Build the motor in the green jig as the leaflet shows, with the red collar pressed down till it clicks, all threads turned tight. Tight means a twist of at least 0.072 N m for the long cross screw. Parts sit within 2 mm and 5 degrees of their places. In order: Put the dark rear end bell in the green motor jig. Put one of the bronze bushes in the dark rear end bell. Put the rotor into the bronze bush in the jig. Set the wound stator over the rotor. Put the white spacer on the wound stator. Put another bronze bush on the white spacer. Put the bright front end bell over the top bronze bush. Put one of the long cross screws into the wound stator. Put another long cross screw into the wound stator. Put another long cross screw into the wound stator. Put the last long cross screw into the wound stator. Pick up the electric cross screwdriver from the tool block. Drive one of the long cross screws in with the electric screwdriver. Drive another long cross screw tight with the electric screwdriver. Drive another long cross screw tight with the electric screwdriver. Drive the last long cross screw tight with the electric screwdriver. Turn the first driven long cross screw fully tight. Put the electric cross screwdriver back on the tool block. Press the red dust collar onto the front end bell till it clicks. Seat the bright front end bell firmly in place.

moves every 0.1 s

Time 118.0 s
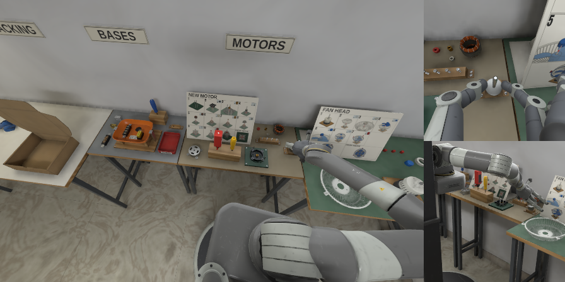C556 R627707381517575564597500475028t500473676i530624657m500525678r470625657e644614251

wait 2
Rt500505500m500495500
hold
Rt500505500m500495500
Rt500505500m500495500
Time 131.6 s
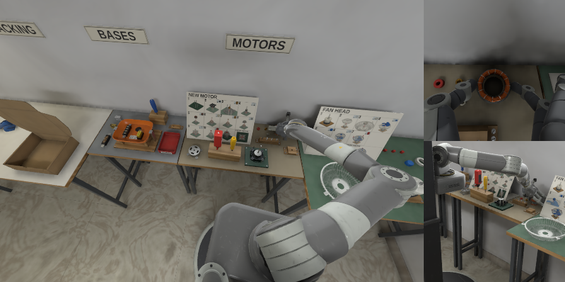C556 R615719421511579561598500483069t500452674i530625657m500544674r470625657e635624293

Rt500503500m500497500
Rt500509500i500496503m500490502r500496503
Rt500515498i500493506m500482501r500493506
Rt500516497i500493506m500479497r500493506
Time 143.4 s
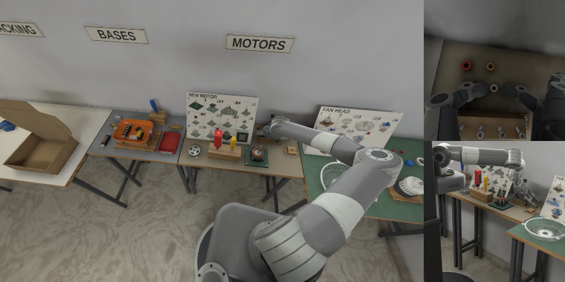C556 R597725416512587548599491492026t500474658i530618662m500523660r470622659e628618306

hold
Rt500505500m500495500
Rt500504500m500495500r500503497
Rm500495500
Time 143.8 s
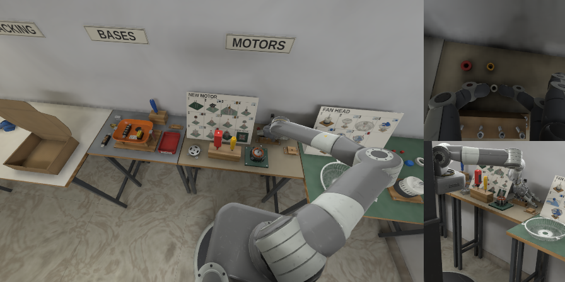C556 R597725416512587548599491492015t500479658i530619662m500518660r470621660e628618306

Rt500503500m500495500
Rt500504500m500495500
Rt500504500m500495500
Rt500505500m500495500
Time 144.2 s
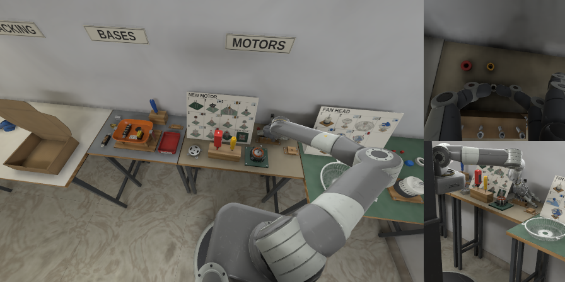C556 R597725416512587548599491492007t500482659i530619662m500513661r470621660e628618306

Rt500501498m500497498r500503497
Rt500502497i500502498m500494496r500499500
R500501500i500498501r500496503
Ri500496503r500495504
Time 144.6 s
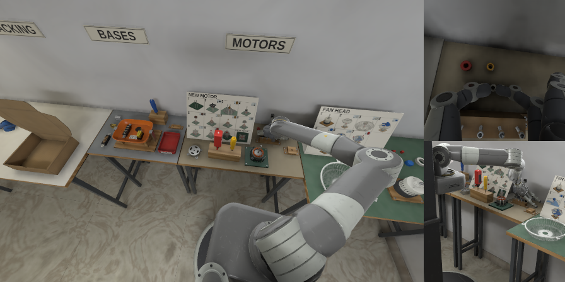C556 R597725416512587548599491492007t500482658i530616664m500512660r470618663e628617306

Ri500497502m500495497r500495504
hold
Ri500501499r500496503
hold
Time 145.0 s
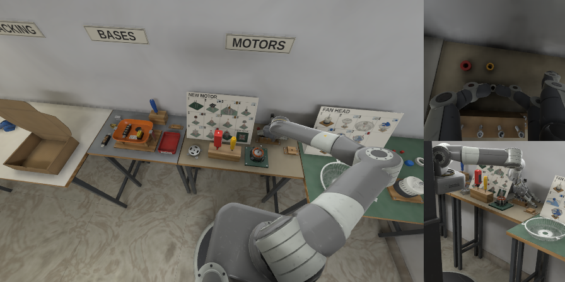C556 R597724416513587548599490492007t500482658i530608670m500512660r470615665e628617306

R499500500
R499499500
R498495499
R498489497
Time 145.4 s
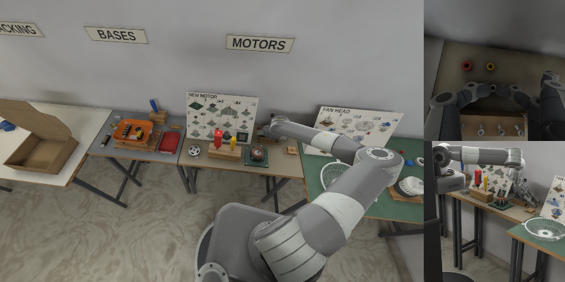C556 R596723416512587547599490492007t500482658i530607671m500512660r470612668e628616306

R496482493500501501500i500504497r500499501e504487493
R492475486e506482489
R487470478500502501500e506476487
R484465472500502500500e505468485
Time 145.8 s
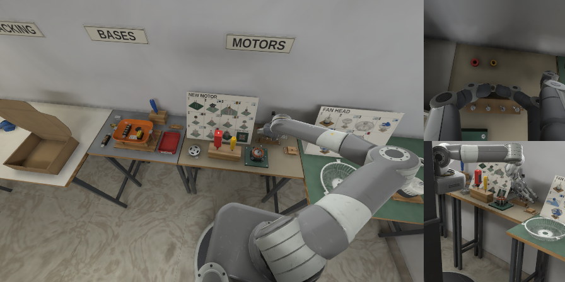C556 R593713410512587548599492490007t500482658i530606671m500512660r470611669e630608301

R481464467499502500500e503466485
R479464465499503500500e501466485
R478466464499503500500e499467486
R477470462499502500500e498466485
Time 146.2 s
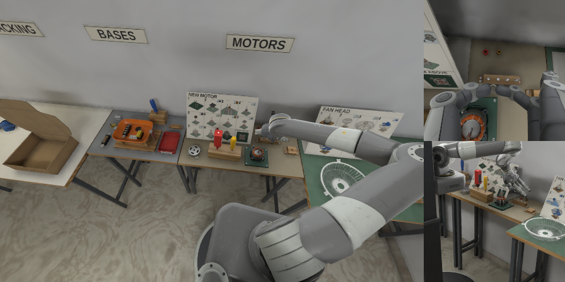C556 R584697395514587547599491486007t500482658i530606671m500512660r470611668e631593294

R477474461499502500500e496468487
R477479461499503500500e495472489
R478486465e495479492
R483494472500502500500e496487496
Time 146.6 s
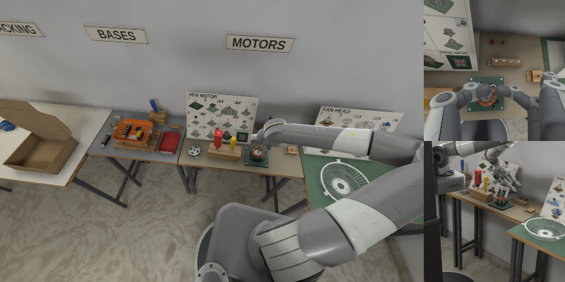C556 R574687378516587547598491483007t500482658i530606671m500512660r470611668e630581289

R489501481
R494505491499501500500
R498506497
hold
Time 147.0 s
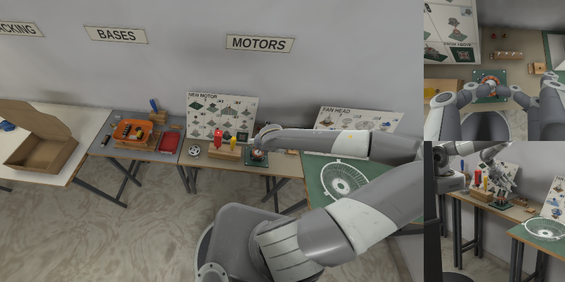C556 R571689373517587546598491481007t500482658i530606671m500512660r470611668e629580290

hold
hold
hold
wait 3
R499500500500500501500
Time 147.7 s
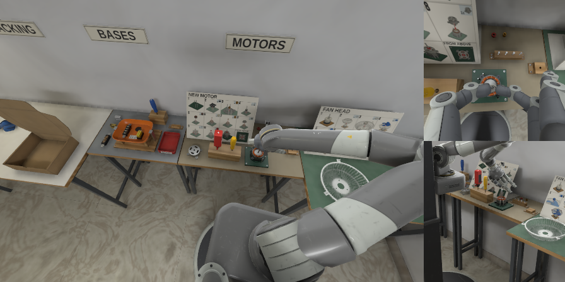C556 R571689373517587546598491481007t500482658i530606671m500512660r470611668e629580290

hold
R500501500501500502500
R500502500501500503500
R501504499501500503500
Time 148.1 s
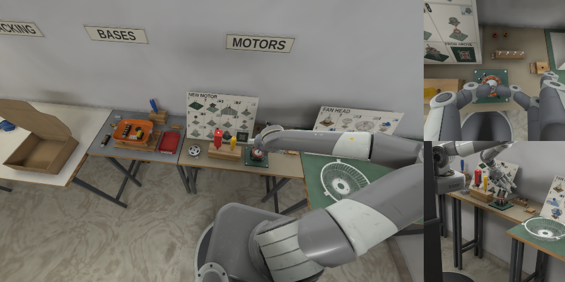C556 R571689373514587546598494481007t500482658i530606671m500512660r470611668e630582288

R500506500
R500508500500500501500
R500509500500500501500e504511500
R500511500e504513502
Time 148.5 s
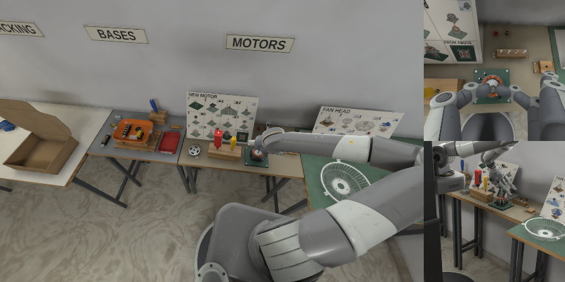C556 R571693373512587547598497481007t500482658i530606671m500512660r470611668e632585288

R500513500e503513504
R500516500e503515505
R500519500e503517506
R500520500e502517506
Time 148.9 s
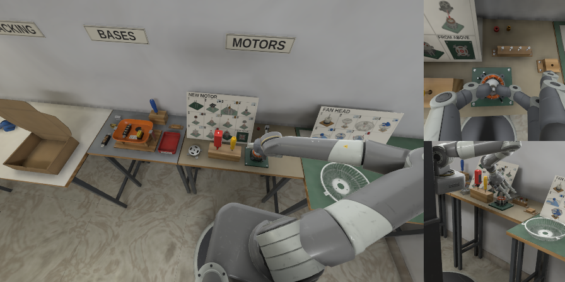C556 R571700373512587547598497481007t500482658i530606671m500512660r470611668e633592290

R500518500e502516505
R500514500e502513503
R500510500e501510503
R500507500
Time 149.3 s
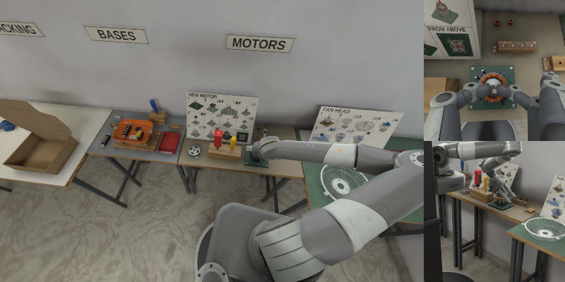C556 R571707373512587547598497481007t500482658i530606671m500512660r470611668e634598292

R500503500
hold
R500500500
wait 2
Rt500502499i500503498m500498499
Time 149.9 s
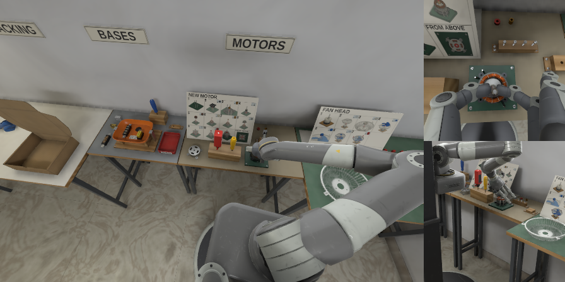C556 R571708373512587547598497481007t500482658i530606671m500512660r470611668e634599292

R500499500t500499500i500501500m500499500
R500498500t500498500m500502500
R500498500t500497500m500503500
R500497500t500496500m500506500r500501499
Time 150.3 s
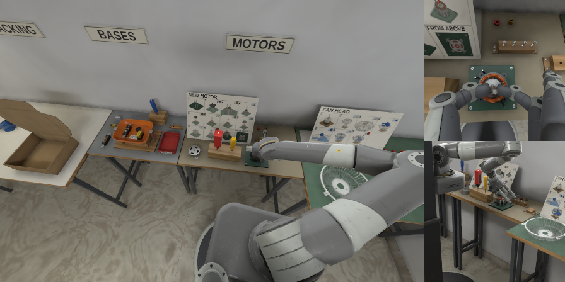C556 R571707373512587547598497481011t500480658i530606671m500514660r470611668e634599292

R499495499t500495500i500510493m500508500r500507495
R499490497t500497500i500513491m500507500r500509493
R499484495i500511491r500510492e500487493
R499479492i500508494r500508493e499482490
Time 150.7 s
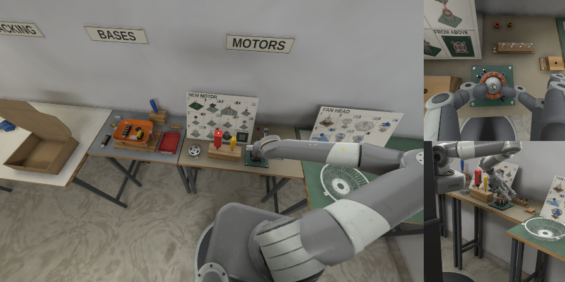C556 R570702371512587547598497481022t500476658i530616664m500521660r470620661e634595290

R498475489e498477488
R498475488i500505496r500503497e497475487
R498478489i500505496e497479488
R498485492i500505496r500501499e498486491
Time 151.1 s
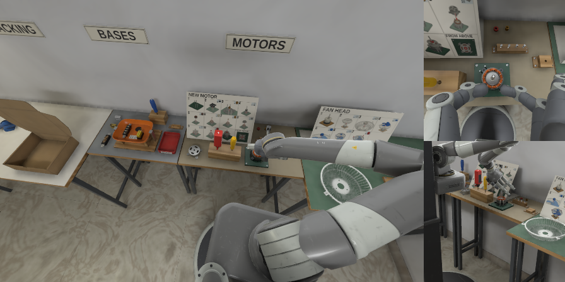C556 R569691366512587547598497481023t500476658i530621660m500522660r470624657e633584285

R499491495e499491494
R500496498
hold
hold
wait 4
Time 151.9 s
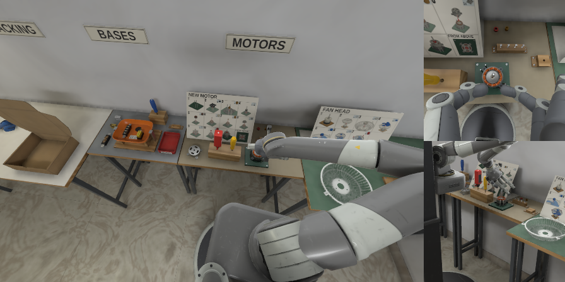C556 R569690365512587547598497481023t500476658i530624657m500522660r470624657e632582283

R500495501t500497500m500503500
R502490502
R507490506
R512493511499500500500e501497493
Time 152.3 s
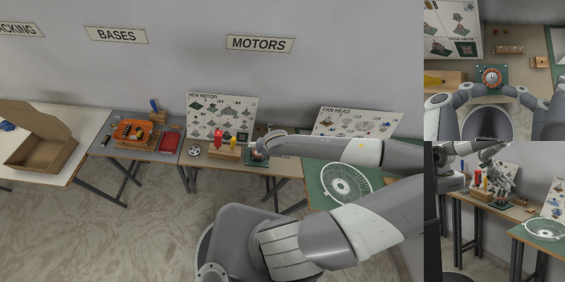C556 R571686367512587547598497481028t500473658i530624657m500524660r470624657e632579282

R520500519e504506495
R526507525499500501500e506512498
R530513528e507518501
R533517530e506521504
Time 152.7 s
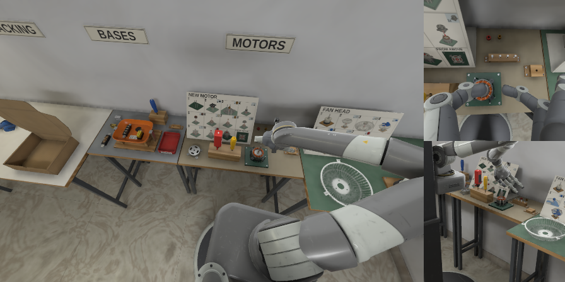C556 R581689377512588545598497481028t500473658i530624657m500525660r470624657e634584281

R531519531500500500500e505522507
R529519532499501500500e503522512
R522519535e500521518
R515519538500500500500e495522526
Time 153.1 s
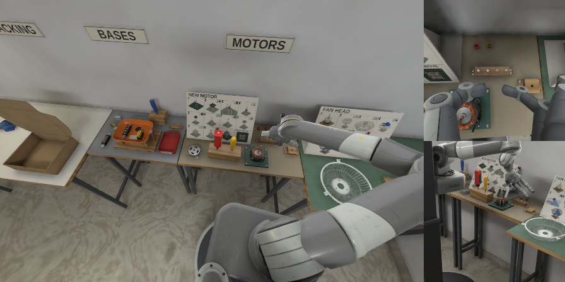C556 R594697392511589544598497480028t500473658i530624657m500525660r470624657e635593287

R507519542500500500500e492524531
R502519544e489524534
R499519545500500500500e485523536
R498518544e483523535
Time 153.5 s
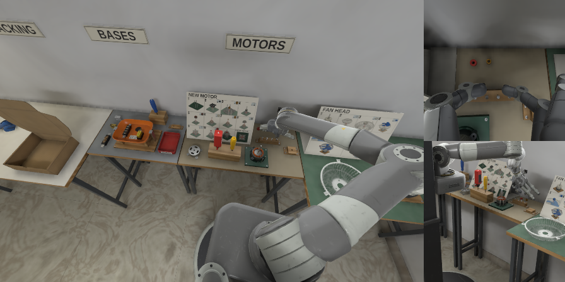C556 R596706411511590543598498481028t500473658i530624657m500525660r470624657e630603301

R498516540500500500500e483522531
R498514533e484518526
R498510524e488513518
R498506515e492510512
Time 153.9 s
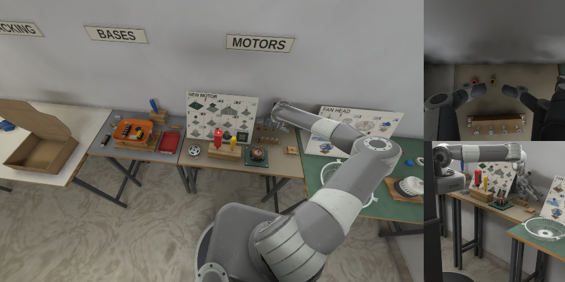C556 R595712425510590542598498481028t500473658i530624657m500525660r470624657e623611312

R499502506500501499500e496504505
R500500501
hold
hold
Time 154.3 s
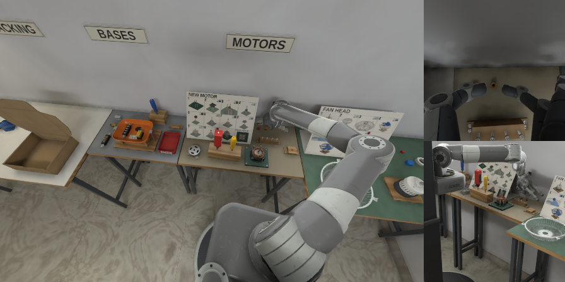C556 R595713427512590542598497480028t500473658i530624657m500525660r470624657e622612314

hold
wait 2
R500503500
R500508501
R500513501501500501500
